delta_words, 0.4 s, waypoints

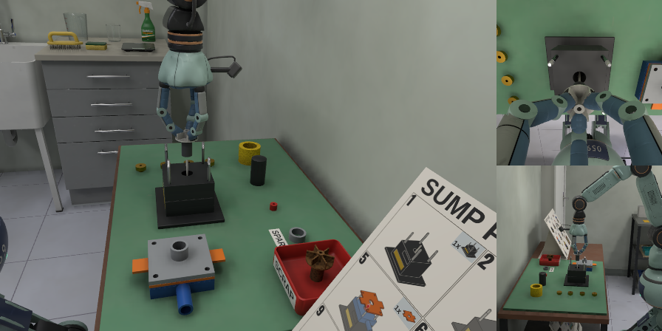R -103 252 645, 0 100 0, -25 0 -97, 11, tips 0 -13 146, 11 7 146, -12 7 146. Base. Camera 435, 3 45 90, 100 -6 0

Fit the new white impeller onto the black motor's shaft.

R right 1 down 14 close 11t500514493i482488488m518490489 B500500500
